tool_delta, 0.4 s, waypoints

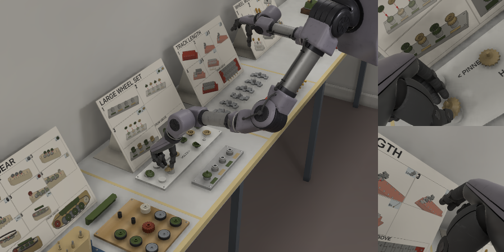R 247 1035 2373, -18 94 29, -56 -34 76, 96, tips 15 -12 123, 26 105 124, 5 106 125, -16 106 122, -40 102 103. L -73 1231 1655, 15 98 -11, 84 -19 -50, 16, tips 15 -31 125, 22 -62 125, 5 -62 125, -11 -40 66, -27 -38 60. Base. Camera 1274, 0 54 84, 100 -1 0

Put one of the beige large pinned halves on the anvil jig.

R500500500 L499500500500500500492t500494500i500505500m500504500r500501500l500500500 B500500500
